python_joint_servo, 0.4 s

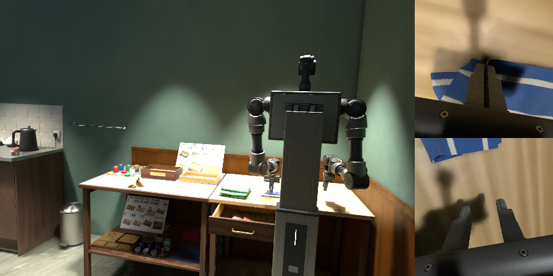R joints -12 7 -18 118 4 -86 -76, 380 -184 901, 32 6 -95, 95 2 32, 34. L joints 3 -1 -22 88 32 -86 -9, 436 167 818, 10 0 -99, 2 -100 0, 3. Torso joints 939. Base. Camera -1644 58 1423, 95 28 -12, 28 -96 3
right.servo_j([-0.206, 0.115, -0.315, 2.061, 0.068, -1.501, -1.332])
right.gripper.move(0.034)
left.servo_j([0.060, -0.026, -0.375, 1.533, 0.550, -1.493, -0.154])
left.gripper.move(0.003)
torso.move(0.939)
base.move(0.000, 0.000, 0.000)

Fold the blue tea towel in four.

left.servo_j([0.036, -0.008, -0.408, 1.568, 0.585, -1.502, -0.117])
